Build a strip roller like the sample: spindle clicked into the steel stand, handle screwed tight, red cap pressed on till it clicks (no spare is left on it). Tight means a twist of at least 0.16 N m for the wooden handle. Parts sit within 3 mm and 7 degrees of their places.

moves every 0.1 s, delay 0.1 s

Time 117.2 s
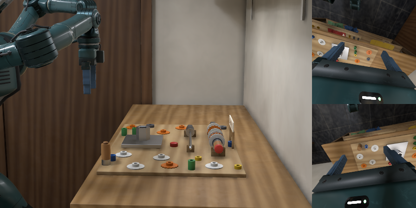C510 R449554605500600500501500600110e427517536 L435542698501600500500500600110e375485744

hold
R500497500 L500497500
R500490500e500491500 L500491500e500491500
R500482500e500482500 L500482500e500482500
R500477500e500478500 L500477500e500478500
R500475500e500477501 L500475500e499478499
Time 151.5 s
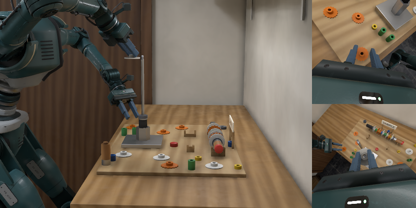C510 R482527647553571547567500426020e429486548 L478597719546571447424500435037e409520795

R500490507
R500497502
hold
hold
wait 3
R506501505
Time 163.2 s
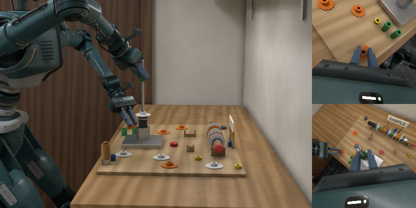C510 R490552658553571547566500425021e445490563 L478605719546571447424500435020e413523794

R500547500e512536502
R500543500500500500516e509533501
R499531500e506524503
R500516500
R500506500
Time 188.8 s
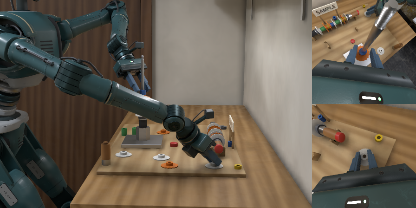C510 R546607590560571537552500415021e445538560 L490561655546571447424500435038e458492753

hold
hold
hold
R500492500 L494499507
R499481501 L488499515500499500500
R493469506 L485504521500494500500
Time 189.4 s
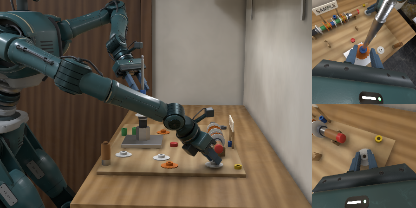C510 R546604590561571537552500415021e445537559 L488560657546571447425500434038e458492754

R485462512500499500500 L484512525500489500500
R478461517500498500500 L486519525500485500500e500519510
R473462522500497501500 L489523524500482500500e504521503
R470463523500497501500e488459487 L489524523500482499500e506525499
R470463523e488461491 L489524522500482499500e508524497
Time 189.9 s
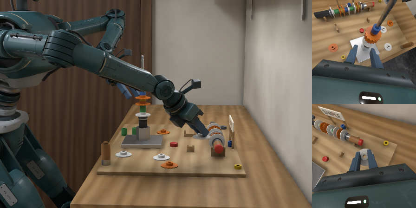C510 R535584599560571538554499416021e440518550 L480570671558571460444500417038e456501761

R470463524501497501500e486466492 L490525521500481500500
R471464524e484480490 L490526520500481500500
R471463524500497501500 L491528519500481500500
R471462524500497500500 L492530517500482500500
R471462524500497500500 L493530516501482500500
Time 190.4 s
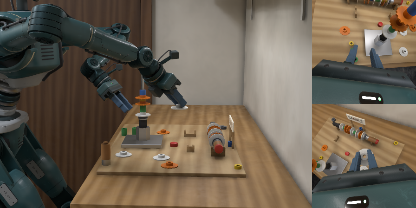C510 R517561613558570541558500419021e430500544 L475586683569571486480499402038e461520756

R471463525 L494529514501483500500e505529484
R472465526500498500500 L495523510500487500500e503521487
R471466528500497500500 L496515506500491500500
R471468530500497501500 L498507503
R471470531500497501500
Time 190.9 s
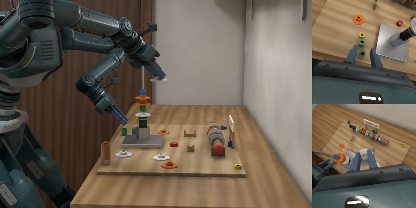C510 R502543626556570544561500421021e426493543 L472597688570571501502500400038e463530750

R471472533e501478511
R471473535500498500500e503475515
R472475535500497500500e503476517
R473477534500497500500e504478518
R479482526
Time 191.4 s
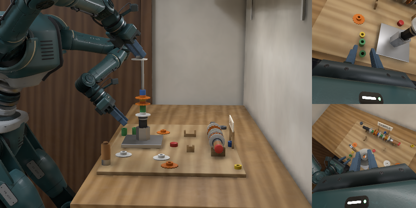C510 R487528644554570546565500424021e427481550 L472597688570571501501500400038e463530750

R487489516500499500500
R494494508
hold
hold
hold
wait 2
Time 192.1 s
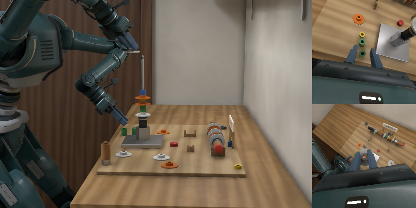C510 R481524651554570547566500425021e428475555 L472597688570571501501500400038e463530750

hold
R506500505 L500506500e502499494
R512501510 L499512500e505497488
R518502515 L499515500e507495485
R520501517 L500515500e508492483
R514505512 L500513501e507492484
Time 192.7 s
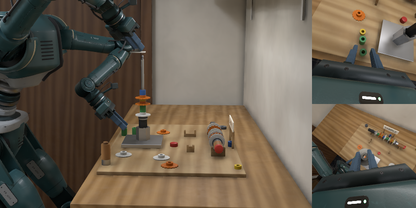C510 R487524656553571546566500425021e432475559 L472602688570571501501500400038e465529746

R506509505 L499511501500500500463e505495486
R501511501 L500507500e502499491
R499513500
R500521500
R500530500
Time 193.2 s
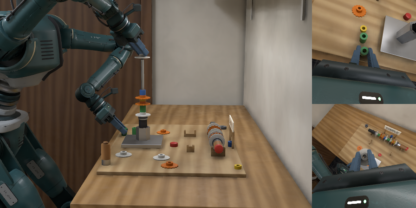C510 R490530658554570547566500425021e436476563 L472606688571571501501500400021e467527740

R500538500
R500542499e513518502
R499541500
R499537500500500500516
R500527500
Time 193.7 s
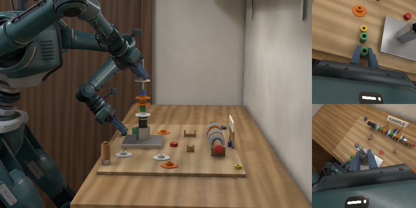C510 R490551658554570547566500425021e443485564 L472606688570571501501500400021e467527740

R500514500
R500505500
hold
hold
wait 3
R494499494 L500492500
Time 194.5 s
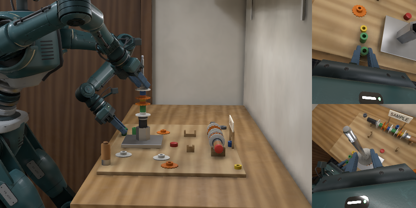C510 R490557658554570547566500425037e446491564 L472606688570571501501500400021e467527741

R489497487e489495487 L501482499
R492492476e480491479 L503468495500503500500
R500490466e473493472 L505457491500508500500
R509500463e476501474 L507453487500512500500
R515514466e484510480 L508452485500515500500
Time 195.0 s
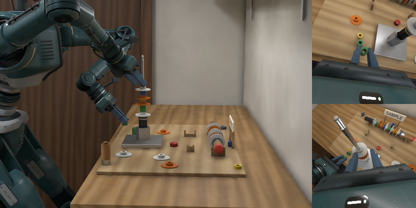C510 R487554648554570547566500425037e438489555 L473593686570571497495500400021e467516744

R517528469 L509452484501516500500
R516538471e495532484 L509451483500516500500e481453519
R515542472e496535486 L509451482500516501500e477456520
R515543472500500500500e495535488 L509451483500516501500e473461520
R515543473 L509452484500516500500e472466519
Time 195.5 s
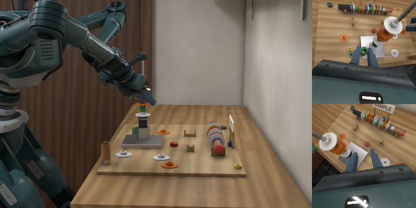C510 R496570631553571547566500425037e433501545 L477566677566571476466500406021e458491753

R514542473 L509453483500516500500e473471516
R514541473e498524496 L508453483500517500500e474475513
R514539474 L508452484500517500500e476479510
R510529480 L508453484500516500500
R506519488 L507455485500515501500
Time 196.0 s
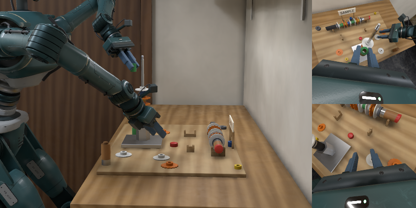C510 R505595615553571547566500425037e432516543 L482536667554571455436500423021e441473762

R504509494 L504466488500512501500
L503478492500508500500
L502490497
hold
hold
